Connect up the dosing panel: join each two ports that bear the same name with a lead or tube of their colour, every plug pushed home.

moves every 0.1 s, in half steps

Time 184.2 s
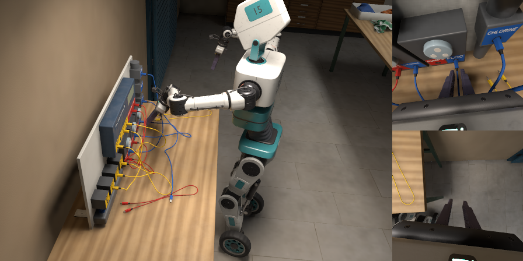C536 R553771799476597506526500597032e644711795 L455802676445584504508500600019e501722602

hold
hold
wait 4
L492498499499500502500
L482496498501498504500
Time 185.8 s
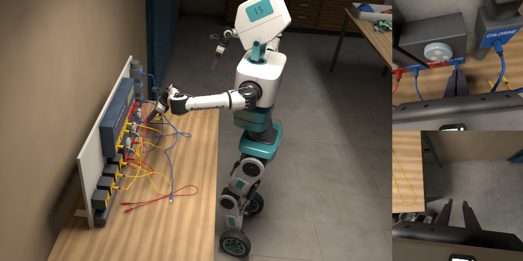C536 R553771799476597506526500597032e644712795 L453801676444583504508500600005e501722602

L490502499501498498500
L500504500501498498500
L503504499501500498500
hold
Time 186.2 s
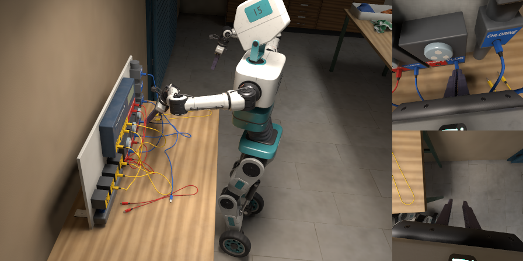C536 R553771799476597506526500597032e643712795 L454801676445584505508500600004e501722602

L498506499
hold
L500504500500500500528
L500502500
L502498501500502500500
hold
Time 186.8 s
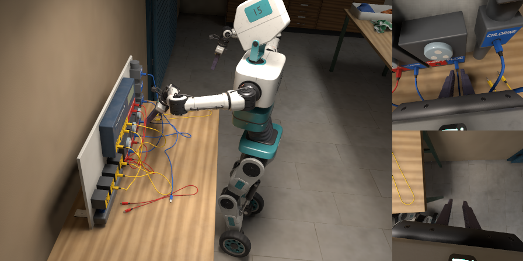C536 R553771799476597506526500597032e643712795 L454801676445583505508500600030e501722602

L504496501
L517492499
L530484497
L549474493500498500500
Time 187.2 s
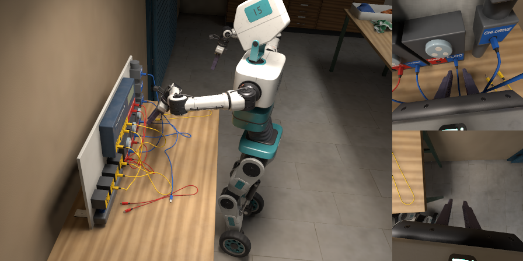C536 R553771799476597506526500597032e643712795 L458799676445583505509500600032e501721600

L561470487500496500500e500482487
L566470471500492500500e501480479
L564472452499486497475e503484473
L559478429499476497500e504488461
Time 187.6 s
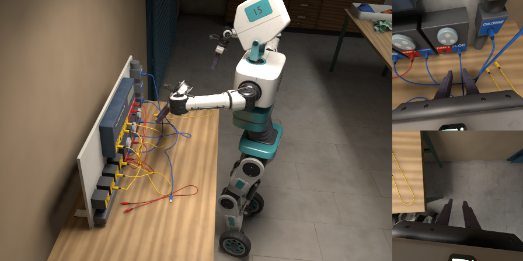C536 R553771799476597506526500597032e644712795 L472792669445584502503500600032e501718596

L554482413499470497500
L556488403499464497500
L557492397500460500500
L561502392499458504500e513510460
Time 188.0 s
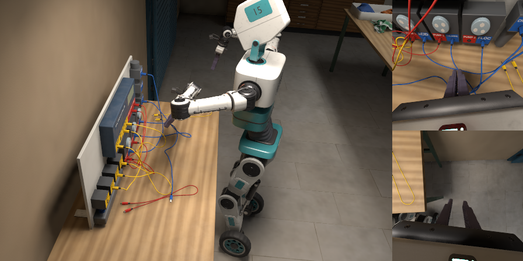C536 R553771799476597506526500597032e644712795 L484789649447584489477499597004e504718585

L564508389496456505500e513514466
L563510388494454506500e513522466
L557514384493454508500e516522463
L547516379493454508500e524518447
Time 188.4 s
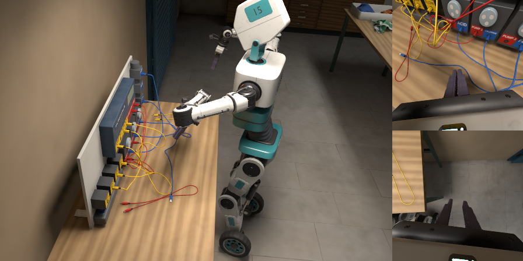C536 R553771799476597506526500597032e644712795 L498791625449580469447499585004e507721576

L536514373494452506500e535512438
L526514372492452506500e544508426
L520514370492454506500e553498423
L516516370492454506500e559490423
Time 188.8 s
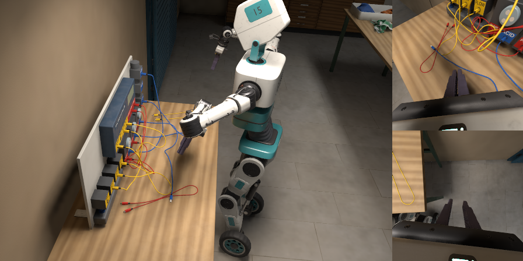C536 R553771799476597506526500597032e644712795 L505794596460576449421499561004e517722560

L508514374490456505500
L495514376491456503500
L483514380491456503500
L470512389491456503500
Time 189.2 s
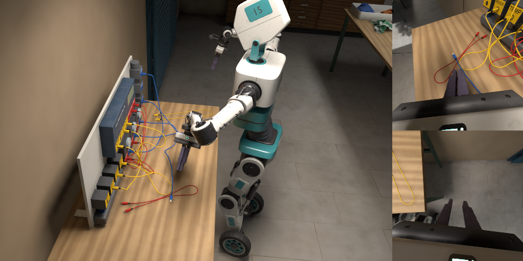C536 R553771799476597506526500597032e644712795 L504797569478571433405500530004e531720546

L460514398493460502528
L463516414494470500500
L475518430496480501500
L487520451497490501500
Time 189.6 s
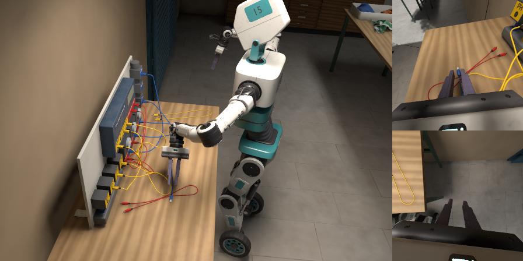C536 R553771799476597506526500597032e644712795 L497801549496567426400500506031e535719543

L494522466
L497516478
L498510487
hold
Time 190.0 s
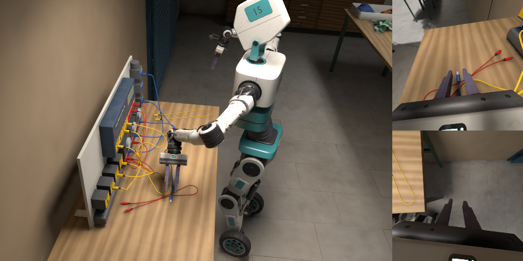C536 R553771799476597506526500597032e644712795 L496804543496567426400500505032e536719542

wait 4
L499500502
hold
hold
hold
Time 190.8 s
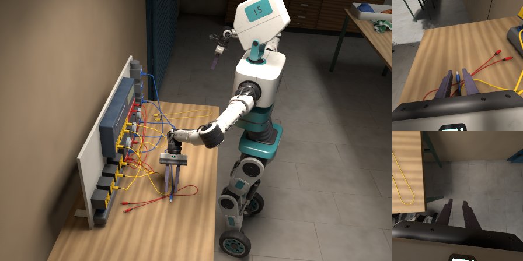C536 R553771799476597506526500597032e644712795 L496805543496567426400500505032e536719542

L499512496500500500494
L499524491500500500489
L501536490
L502540494500498500500
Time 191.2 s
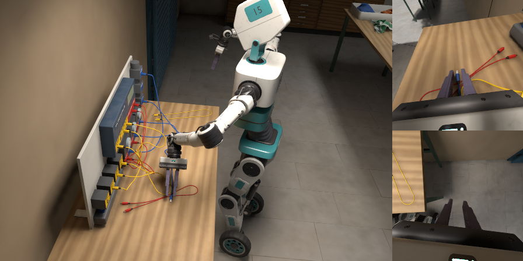C536 R553771799476597506526500597032e644712795 L496811542496567426400500505021e535720543

L501528503e484504511
L501512511
L500502513
L501500509
